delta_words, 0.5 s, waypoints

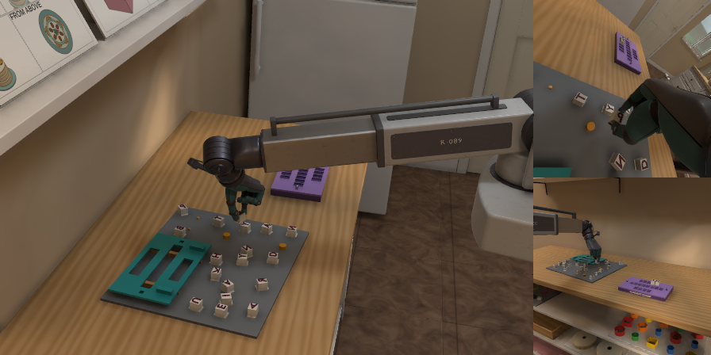R -20 870 1493, 0 100 -1, 59 0 81, 2, tips 15 31 122, 16 63 122, 7 33 70, -8 29 64, -16 31 56. Base. Camera 1753, 2 46 89, 100 -5 0

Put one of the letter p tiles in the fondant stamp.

R right 41 up 4 away 114 tipaway 1 ccw 36 close 2t501509498i501492498m500500500r500500498l500500501 B500500500
